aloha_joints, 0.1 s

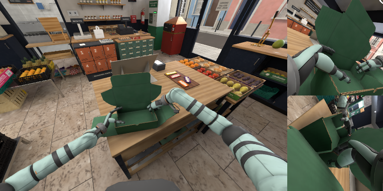R joints 48 39 -38 88 101 -72 -44, 531 -98 912, 33 10 -94, -9 99 7, 18, tips 14 24 105, 21 54 105, 4 56 105. L joints 21 47 -45 103 73 14 43, 481 101 937, 24 -96 -12, -96 -21 -18, 81, tips 16 11 103, 18 -89 104, 3 -91 105. Torso joints 283. Base. Camera 119 -7 1418, 74 -5 -67, -6 -100 0
[0.367, 0.826, -0.788, 1.803, 1.274, 0.242, 0.746, 1.00, 0.016, 0.011, 0.103, 0.018, -0.089, 0.104, 0.003, -0.091, 0.105, 0.835, 0.676, -0.668, 1.533, 1.756, -1.253, -0.772, 0.22, 0.014, 0.024, 0.105, 0.021, 0.054, 0.105, 0.004, 0.056, 0.105, 0.283, 0.000, 0.000, 0.000]

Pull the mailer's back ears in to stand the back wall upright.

[0.404, 0.836, -0.868, 1.760, 1.167, 0.361, 0.813, 1.00, 0.003, 0.012, 0.101, 0.018, -0.089, 0.104, 0.002, -0.090, 0.105, 0.842, 0.676, -0.669, 1.530, 1.760, -1.257, -0.767, 0.59, 0.013, 0.007, 0.104, 0.019, 0.071, 0.105, 0.003, 0.071, 0.105, 0.282, 0.000, 0.000, 0.000]
